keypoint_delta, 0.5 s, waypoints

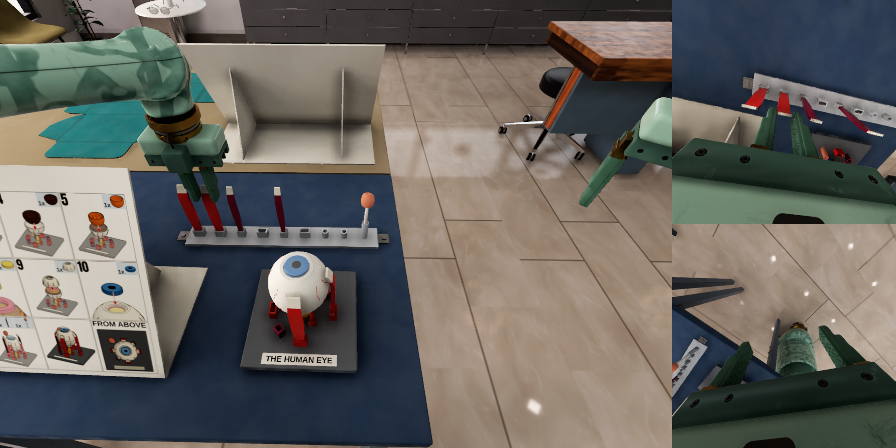R 362 270 264, 1 100 1, 81 0 -59, 93. L -228 368 408, -1 100 -1, 100 1 -1, 22. Base. Camera 490, 0 74 67, 100 0 0

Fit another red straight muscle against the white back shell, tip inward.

R500500500 L500479499489499501511500501 B500500500
